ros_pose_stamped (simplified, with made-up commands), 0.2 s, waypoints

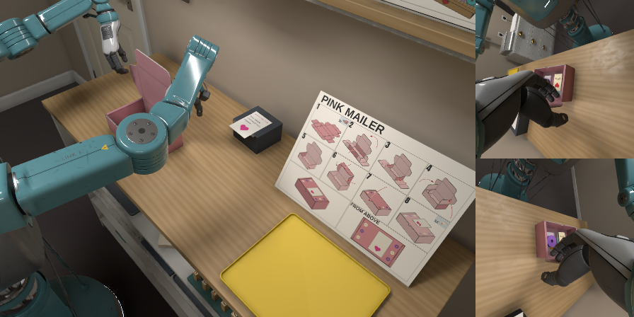R 615 -116 991, 34 -1 -94, -61 76 -23, 40, tips 15 19 124, 21 74 125, 4 74 125. L 617 243 991, 32 0 -95, 63 75 21, 39, tips 15 -20 125, 21 -74 125, 4 -74 125. Base. Camera 157 -797 1630, 48 51 -71, 73 -69 0
right_pose: {position: {x: 0.6152, y: -0.1155, z: 0.9906}, orientation: {x: -0.340, y: 0.924, z: -0.066, w: 0.162}}
right_gripper: {position: 0.0395}
right_thumb: {thumb_x: 0.0151, thumb_y: 0.0194, thumb_z: 0.1244}
right_index: {index_x: 0.0210, index_y: 0.0740, index_z: 0.1251}
right_middle: {middle_x: 0.0039, middle_y: 0.0739, middle_z: 0.1252}
left_pose: {position: {x: 0.6174, y: 0.2434, z: 0.9906}, orientation: {x: 0.349, y: 0.923, z: 0.056, w: 0.154}}
left_gripper: {position: 0.0391}
left_thumb: {thumb_x: 0.0149, thumb_y: -0.0196, thumb_z: 0.1246}
left_index: {index_x: 0.0214, index_y: -0.0736, index_z: 0.1254}
left_middle: {middle_x: 0.0041, middle_y: -0.0739, middle_z: 0.1250}
base: {forward: 0.0000, left: 0.0000, turn_left: 0.000}

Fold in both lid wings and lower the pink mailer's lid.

right_pose: {position: {x: 0.6152, y: -0.1154, z: 0.9905}, orientation: {x: -0.340, y: 0.924, z: -0.065, w: 0.162}}
right_gripper: {position: 0.0393}
right_thumb: {thumb_x: 0.0152, thumb_y: 0.0195, thumb_z: 0.1244}
right_index: {index_x: 0.0215, index_y: 0.0742, index_z: 0.1249}
right_middle: {middle_x: 0.0038, middle_y: 0.0731, middle_z: 0.1252}
left_pose: {position: {x: 0.6236, y: 0.2407, z: 0.9908}, orientation: {x: 0.361, y: 0.915, z: 0.062, w: 0.168}}
left_gripper: {position: 0.0394}
left_thumb: {thumb_x: 0.0151, thumb_y: -0.0193, thumb_z: 0.1243}
left_index: {index_x: 0.0214, index_y: -0.0743, index_z: 0.1255}
left_middle: {middle_x: 0.0039, middle_y: -0.0742, middle_z: 0.1250}
base: {forward: 0.0001, left: -0.0001, turn_left: 0.000}
